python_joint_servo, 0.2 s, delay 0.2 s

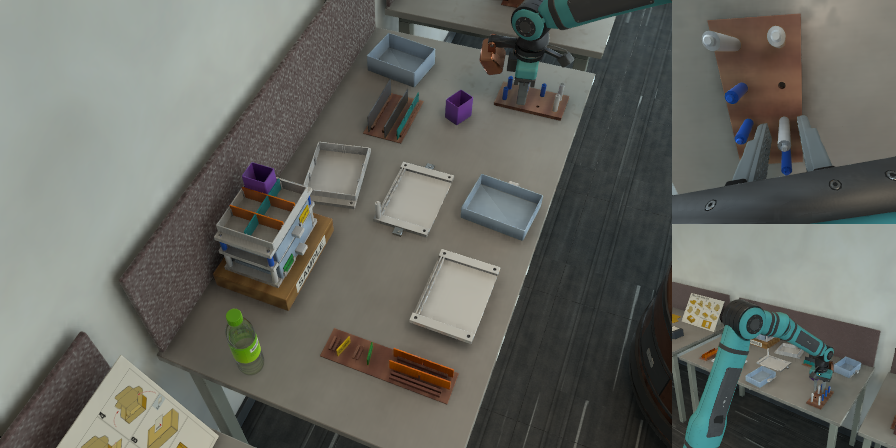R joints -6 19 107 0 54 -25, 764 68 675, 0 0 -100, -50 86 0, 30. Camera 94 1246 1860, 48 -39 -78, -70 -71 -8
arm.servo_j([-0.096, 0.324, 1.876, -0.001, 0.934, -0.430])
arm.gripper.move(0.030)

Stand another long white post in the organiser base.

arm.servo_j([-0.097, 0.322, 1.873, -0.002, 0.940, -0.429])
arm.gripper.move(0.000)
